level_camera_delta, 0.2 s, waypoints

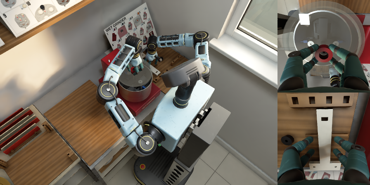R 99 1248 1005, 1 100 0, -70 0 -71, 50, tips 19 -33 131, 19 33 131, -19 33 131, -19 -33 131. L -17 1024 781, 0 100 0, -72 0 70, 23, tips 19 19 130, 19 -19 130, -19 -20 130, -19 20 130. Base. Camera 1311, 1 85 52, 100 -1 0

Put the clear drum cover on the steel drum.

R500500500500500500501t500500500i500500500m500500500r500499500 L501521500500500500485t499487496i500522491m501522491r501478491 B500500500
